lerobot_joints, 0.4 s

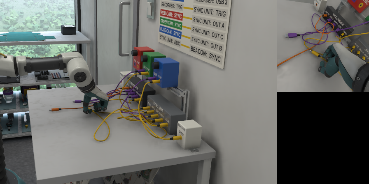R joints 14 61 75 81 -66 -28, 446 -562 1, -10 11 -99, 97 23 -7, 6, tips 17 32 107, 18 62 108, 6 44 74, -10 40 66, -22 39 59. Torso joints 292. Base. Camera -37 -1670 494, 50 81 -31, 85 -52 3
{"j1.pos": 14.3, "j2.pos": 60.8, "j3.pos": 75.3, "j4.pos": 80.9, "j5.pos": -65.9, "j6.pos": -27.8, "grip.pos": 7, "thumb_x.pos": 17.3, "thumb_y.pos": 31.7, "thumb_z.pos": 106.5, "index_x.pos": 18.0, "index_y.pos": 62.4, "index_z.pos": 107.8, "middle_x.pos": 6.0, "middle_y.pos": 43.6, "middle_z.pos": 74.1, "ring_x.pos": -10.2, "ring_y.pos": 39.9, "ring_z.pos": 65.9, "little_x.pos": -21.6, "little_y.pos": 38.6, "little_z.pos": 59.3, "t1.pos": 292.3, "forward.pos": 0.0, "left.pos": 0.0, "turn_left.pos": 0.0}

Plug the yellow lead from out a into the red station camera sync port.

{"j1.pos": 13.4, "j2.pos": 59.9, "j3.pos": 76.9, "j4.pos": 79.6, "j5.pos": -65.1, "j6.pos": -26.3, "grip.pos": 7, "thumb_x.pos": 17.4, "thumb_y.pos": 31.5, "thumb_z.pos": 106.6, "index_x.pos": 18.0, "index_y.pos": 62.3, "index_z.pos": 107.7, "middle_x.pos": 5.7, "middle_y.pos": 43.9, "middle_z.pos": 74.0, "ring_x.pos": -10.3, "ring_y.pos": 40.1, "ring_z.pos": 65.5, "little_x.pos": -21.3, "little_y.pos": 38.6, "little_z.pos": 59.2, "t1.pos": 292.3, "forward.pos": 0.0, "left.pos": 0.0, "turn_left.pos": 0.0}
